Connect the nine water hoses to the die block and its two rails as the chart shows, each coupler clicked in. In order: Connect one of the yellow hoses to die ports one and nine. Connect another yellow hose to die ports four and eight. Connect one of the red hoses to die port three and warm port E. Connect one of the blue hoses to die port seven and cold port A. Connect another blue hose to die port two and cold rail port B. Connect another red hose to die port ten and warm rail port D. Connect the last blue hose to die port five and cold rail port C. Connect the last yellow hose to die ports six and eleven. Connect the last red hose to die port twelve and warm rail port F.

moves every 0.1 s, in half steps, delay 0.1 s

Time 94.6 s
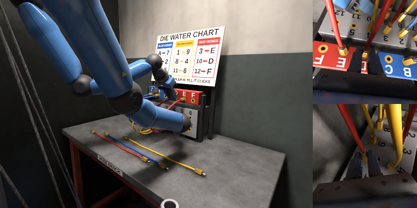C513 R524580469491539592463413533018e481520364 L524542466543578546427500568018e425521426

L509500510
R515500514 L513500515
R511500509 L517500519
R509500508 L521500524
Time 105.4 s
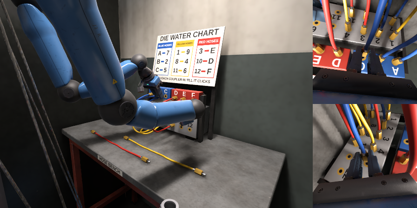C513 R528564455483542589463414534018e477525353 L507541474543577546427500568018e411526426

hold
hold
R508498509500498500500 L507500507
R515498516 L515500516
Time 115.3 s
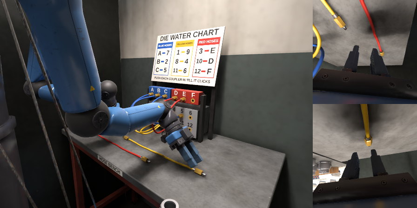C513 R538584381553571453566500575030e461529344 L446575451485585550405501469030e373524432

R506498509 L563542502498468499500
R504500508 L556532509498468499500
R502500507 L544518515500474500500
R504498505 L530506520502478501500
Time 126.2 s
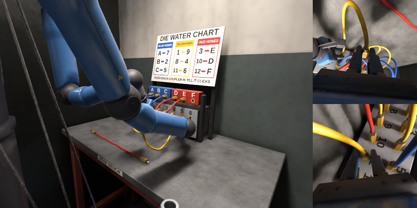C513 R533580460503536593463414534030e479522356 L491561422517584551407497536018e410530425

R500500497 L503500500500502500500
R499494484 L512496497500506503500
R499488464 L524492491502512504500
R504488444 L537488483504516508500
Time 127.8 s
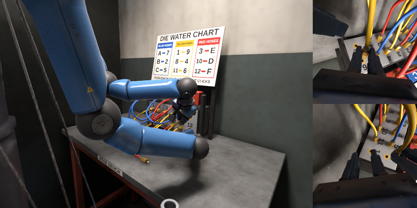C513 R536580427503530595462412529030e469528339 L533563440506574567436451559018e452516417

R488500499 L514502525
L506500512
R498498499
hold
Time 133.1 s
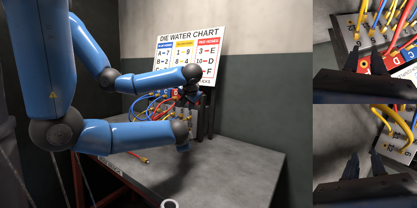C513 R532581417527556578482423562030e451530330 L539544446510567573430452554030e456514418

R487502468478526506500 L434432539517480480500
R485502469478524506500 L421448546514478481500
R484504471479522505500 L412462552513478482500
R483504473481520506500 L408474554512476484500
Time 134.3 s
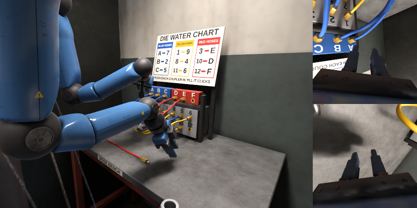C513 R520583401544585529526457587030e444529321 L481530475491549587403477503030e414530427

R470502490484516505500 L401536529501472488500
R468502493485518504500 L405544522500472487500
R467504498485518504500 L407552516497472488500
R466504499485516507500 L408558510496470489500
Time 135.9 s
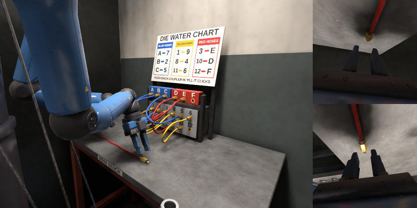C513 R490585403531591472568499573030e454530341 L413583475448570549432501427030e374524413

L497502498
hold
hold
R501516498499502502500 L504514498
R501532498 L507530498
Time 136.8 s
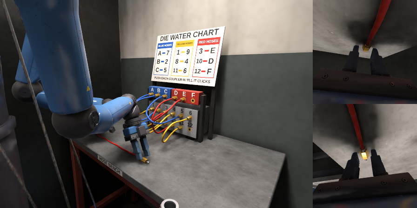C513 R490591403530591470570500572030e455530343 L414590475448570548432500426030e375525414

hold
hold
R500500500500500500470 L500500500500500500470
L500500500
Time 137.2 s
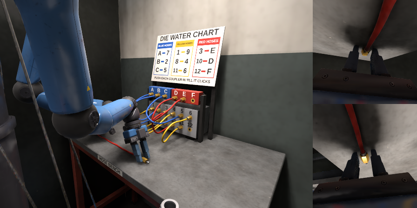C513 R490593403530591471569500572030e455529343 L414592475448571547433500426030e376525414

hold
hold
hold
hold
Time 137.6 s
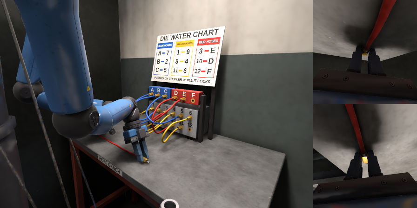C513 R490594403530591470569500572018e455529343 L414592475448571547433500426018e376525414

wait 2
R498478499 L500480500
R500460500 L503458500500502500500
R509460502503494500500 L516446495501508498500
R520466503507488500500 L534440491504516495500
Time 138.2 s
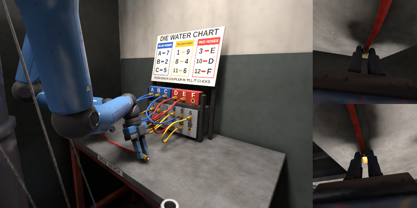C513 R490589403530591471569500572018e455530342 L414588475448571548432500426018e375524413

R534474505510482503500 L554432490505526494500
R542480506512476501500 L567428490506532495500
R548488506512474501500 L572430486506534495500
R548492506513472502500 L573430485506536492500
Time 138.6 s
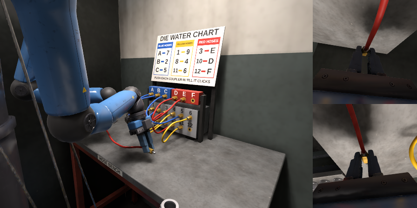C513 R496583404532593481559496581018e454530339 L425573472461571559420506440018e371523419

R547494507514472501500 L577432483506536492500
R547498507514474501500 L580434479506534495500
R547498510516472502500 L583434479506534495500
R546498512517472500500 L585436476506534495500
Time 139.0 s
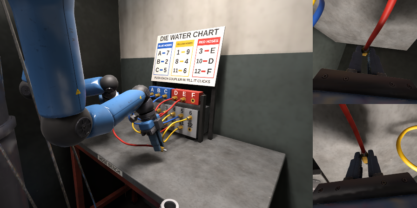C513 R508582406532595500539486591018e454530334 L444556468485569571406513467018e375525429

R543500512517472500500 L586440471507534498500
R543500516516472502500 L589442471506534499500
R541500522517470500500 L590446469504532498500
R538498526517470500500 L592452466504532498500
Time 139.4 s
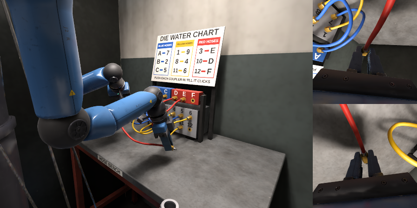C513 R517582409530594517521476595018e454530333 L461544462503567575402515490018e384528431

R537498527517470500500 L594458467504532501500
R533498532520470500500 L597464470503532502500
R529496534520470500500 L597472470503530502500
R527496535519470501500 L594478470502530504500
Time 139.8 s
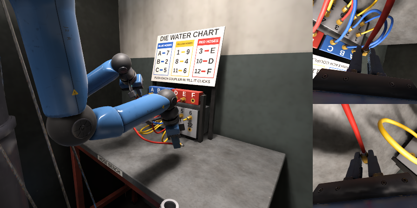C513 R526582416522590539496461592018e458530337 L485534454523564573403514517018e403530428

R524496538519470501500 L593484472502530504500
R521496538520470500500 L593488472502528504500
R520496540520468500500 L592492473501528506500
R518494540520468500500 L591498475501528506500
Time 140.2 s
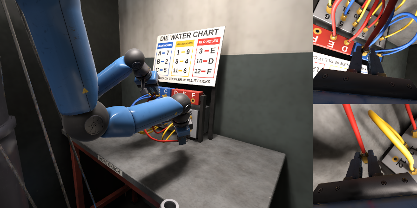C513 R531581423512584554478450584018e463529340 L503531448534564569407511536018e414530425

R515494541520470500500 L588506478501528506500
R511496543520470500500 L584510480500526507500
R510496544520470500500 L579518484500526507500
R508496546519472501500 L573526489498524509500
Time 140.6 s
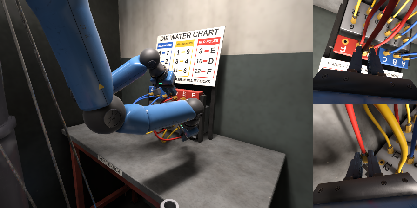C513 R534581434495573568458436565018e475526348 L526532443545566560417505556018e429527422

R504498545517476500500 L558534498498520509500
R502498541513480500500 L542538506497516508500
R506500532507488500500 L528528513
R509500524 L517512515499504502500
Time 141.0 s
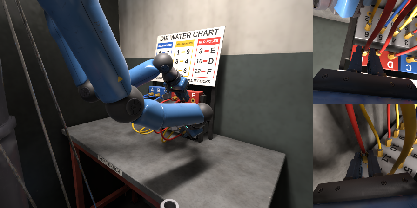C513 R536580443484565574449430550018e483522353 L537539443548569553425501567018e434525423

L507504510
R500498503
hold
hold
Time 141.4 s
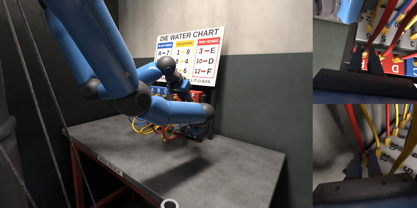C513 R537581446482564575448429549018e486520356 L540541445549570552427500568018e436525424

hold
hold
R507500508501498498500 L508500509
R517500515504498498500 L515502516
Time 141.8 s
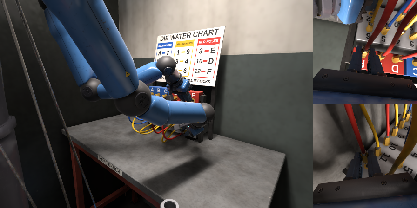C513 R537581446482564575448429548018e486520356 L540541445549570552427500568018e436525424

R520498517 L517502517499500502500
R517500515 L515500516
R510500513 L512498514
R510498510498500499500 L510500513
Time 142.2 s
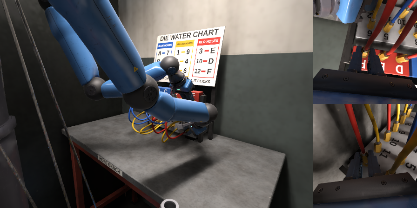C513 R541581450482563575447429546018e491516360 L543541448548571552427500568018e439524425

hold
hold
L505500506
hold
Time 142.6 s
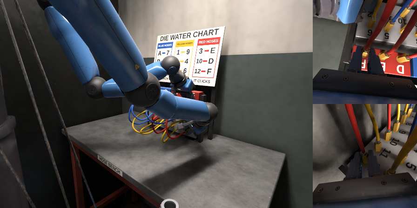C513 R541581450481564575447429547018e493515361 L544541449548571552427500568018e440523425

R507500508
R512500511
R517500517
R520500520
R522500524
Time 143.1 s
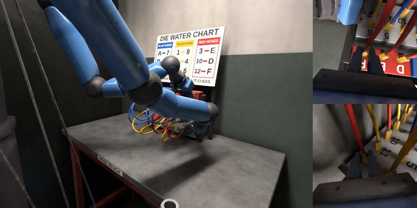C513 R542581451481564575447429547018e494513363 L544541449548571552427500568018e440523425

R521500523 L507500508
L510500510
R513500512 L514500515
R507500508 L519500521
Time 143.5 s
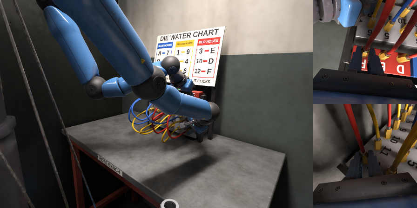C513 R542581452480564574447429547018e497511365 L544541449548571552427500568018e440523425

R505500506 L523500527
R505500504 L524500528
L521500525
hold
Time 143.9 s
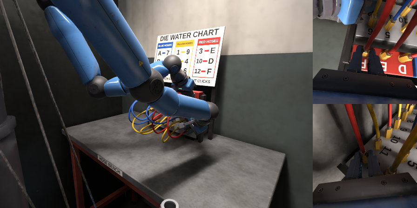C513 R542581452482564575447430548018e495512364 L545541450546573550427500568018e442522426

hold
R503500502 L510500513
R500500500 L500500503
R498500496 L497500498
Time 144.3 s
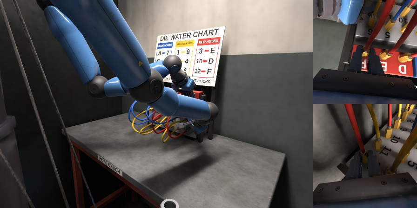C513 R542581452482564575447430547018e494513363 L545541450547572551427500568018e441523425

R496500495 L494500495
hold
hold
R495500496500500500512 L495500496500498500512
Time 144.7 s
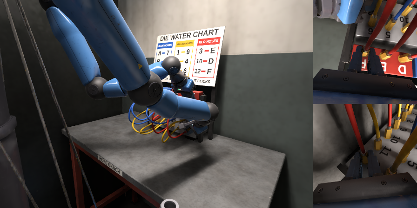C513 R542581452482564575447429547018e493514362 L545541450548571552427500568018e440523425

hold
R496498495
hold
L495498496
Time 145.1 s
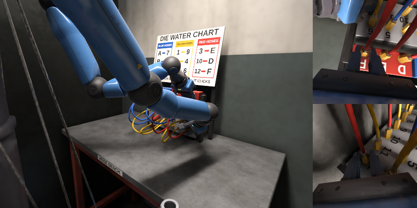C513 R542581451482564575447429547030e493514362 L545541450548571552426500568029e440523425

hold
R501500498 L498498499
R504490488 L492488491
R507476470 L481472481
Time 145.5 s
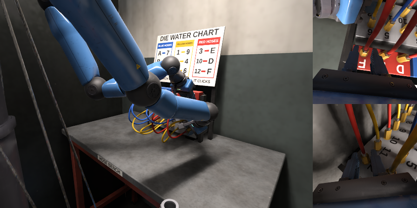C513 R542580451482563575447429547030e493515362 L544541449548571552426500567030e440523425

R512466450498502499500 L473454470
R515464432497504498500 L466444462503500500500
R519466420495506496500 L459448455
R520472413494508495500 L455458450501500498500
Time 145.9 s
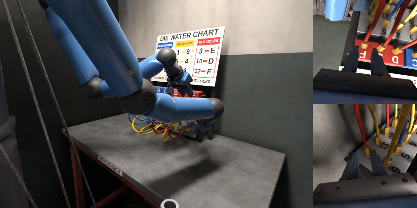C513 R545574440484565574447431549030e488519354 L538532444548570552426500568030e438524423

R519478410492508494500 L454468451
R519480410490510493540 L452476450499500502540
R517480410490512493540 L452482447499500502540
R514482413490510493540 L454484448499500502540
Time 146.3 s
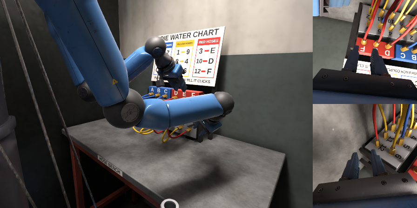C513 R549568420492570571448436557030e481524345 L528524432549570552427500568030e434525420

R511486424492508494540 L459488455499500502540
R511488438494508495540 L465492464500498500540
R508492456495506496540 L476496475500498500531
R506494472496504499540 L486496485
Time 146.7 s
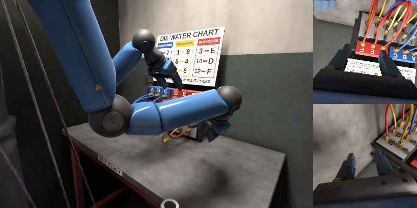C513 R552565403501574567449442564055e476527339 L519521422548570552426501568070e430526417

R505498486 L493498492
R502500497498500499500
L500500500
hold
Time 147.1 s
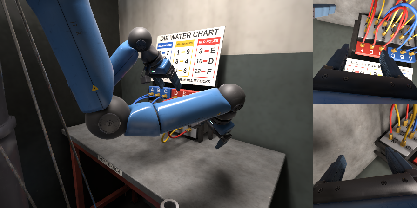C513 R553564399502575566450444566094e475527338 L517521420548570552426501567089e429526416

hold
hold
hold
hold
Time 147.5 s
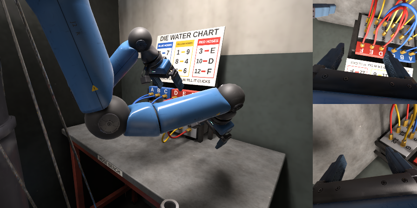C513 R553564399503575566450444566094e475527338 L517521420548570552426501567094e429526416

hold
hold
hold
hold
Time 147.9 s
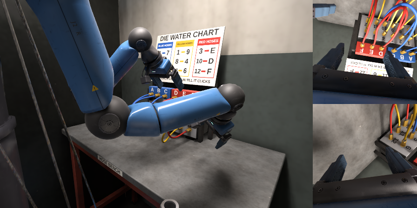C513 R553564400502575566450444566094e475527338 L517521420548570552426501567094e429526416

done
